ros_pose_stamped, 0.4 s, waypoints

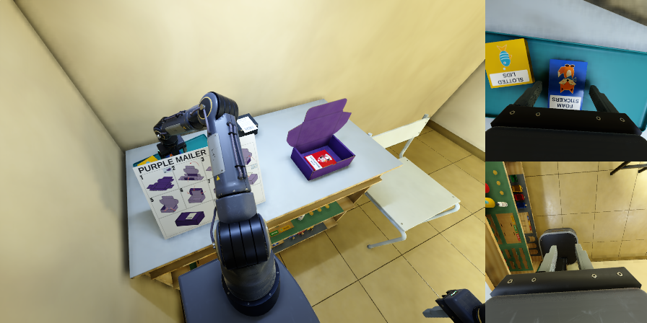R 413 -123 162, 0 0 -100, 0 -100 0, 36. L -50 770 33, -5 23 -97, 98 21 0, 95. Base. Head 66 50. Camera 3 73 740, 26 58 -77, 91 -41 0
right_pose: {position: {x: 0.4127, y: -0.1227, z: 0.1624}, orientation: {x: -1.000, y: -0.001, z: 0.000, w: 0.002}}
right_gripper: {position: 0.0359}
left_pose: {position: {x: -0.0502, y: 0.7697, z: 0.0327}, orientation: {x: -0.623, y: -0.773, z: -0.074, w: 0.094}}
left_gripper: {position: 0.0949}
base: {forward: 0.0000, left: 0.0000, turn_left: 0.000}
head: {pan: 1.152, tilt: 0.880}

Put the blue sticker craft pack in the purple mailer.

right_pose: {position: {x: 0.4127, y: -0.1228, z: 0.1626}, orientation: {x: -1.000, y: -0.001, z: -0.003, w: -0.003}}
left_pose: {position: {x: -0.0503, y: 0.7687, z: 0.0177}, orientation: {x: -0.623, y: -0.773, z: -0.075, w: 0.095}}
base: {forward: -0.0001, left: 0.0001, turn_left: 0.000}
head: {pan: 1.150, tilt: 0.879}
